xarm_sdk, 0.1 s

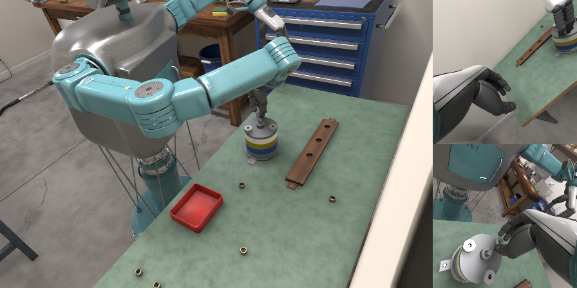R 502 -44 116, 0 -1 -100, -61 80 -1, 19, tips 17 30 124, 24 64 126, 6 63 125. L 468 225 168, 0 0 -100, -97 25 0, 27, tips 15 -26 125, 23 -68 126, 6 -68 126. Base. Camera 722 -700 606, -38 66 -65, 91 39 -14
right.set_servo_cartesian([502.1, -43.5, 116.4, -179.7, -0.2, -142.7])
right.set_gripper_position(165)
right.move_thumb(16.6, 29.9, 124.1)
right.move_index(24.2, 63.7, 125.6)
right.move_middle(5.7, 63.2, 125.3)
left.set_servo_cartesian([468.0, 225.3, 168.3, -179.9, 0.0, -104.4])
left.set_gripper_position(239)
left.move_thumb(15.0, -25.8, 124.6)
left.move_index(23.4, -68.1, 125.8)
left.move_middle(6.3, -67.6, 125.5)
base.move(0.0, 0.0, 0.0)

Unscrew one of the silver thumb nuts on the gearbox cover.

right.set_servo_cartesian([501.7, -44.4, 121.4, -179.7, -0.2, -172.2])
right.set_gripper_position(219)
right.move_thumb(15.6, 26.9, 124.1)
right.move_index(24.2, 67.7, 125.6)
right.move_middle(5.7, 67.2, 125.3)
left.set_servo_cartesian([467.9, 225.6, 168.4, -179.9, 0.0, -104.4])
left.set_gripper_position(241)
left.move_thumb(15.0, -25.5, 124.7)
left.move_index(23.4, -67.9, 126.0)
left.move_middle(6.2, -67.4, 125.7)
base.move(-0.1, -0.2, 0.0)
